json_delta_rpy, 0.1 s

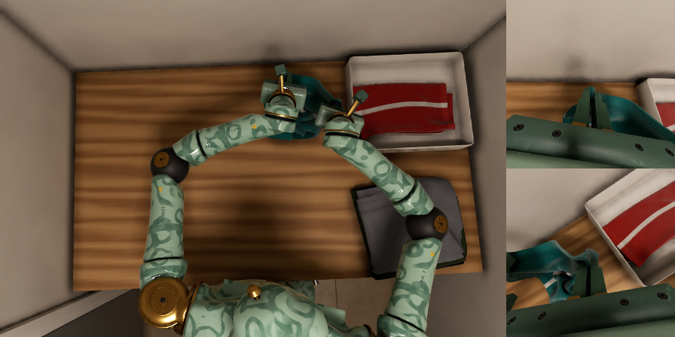R 675 -39 976, 57 -1 -82, -6 -100 -4, 3. L 727 118 972, 74 6 -67, 8 -100 -1, 6. Base. Camera 318 103 2025, 13 4 -99, 25 -97 0

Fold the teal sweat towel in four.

{"right": {"position": {"x": 2.5, "y": 2.6, "z": 14.9}, "rotation": {"roll": 0.2, "pitch": -1.4, "yaw": 1.3}, "grip": 0.00}, "left": {"position": {"x": -3.6, "y": 4.2, "z": 15.2}, "rotation": {"roll": 0.1, "pitch": -0.9, "yaw": 0.5}, "grip": 0.06}}
